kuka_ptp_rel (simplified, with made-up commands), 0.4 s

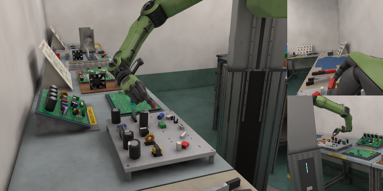R joints -34 63 64 57 92, 331 -478 113, 36 66 -66, 91 -11 39, 12, tips 16 28 124, 15 64 126, 7 45 63, -10 43 56. Torso joints 813. Base. Camera 1114 -460 414, -94 -5 -33, -5 100 -2

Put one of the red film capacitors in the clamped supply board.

PTP_REL {A1 -4.57, A2 2.08, A3 -8.93, A4 7.62, A5 11.84}
GRIP(0.0)
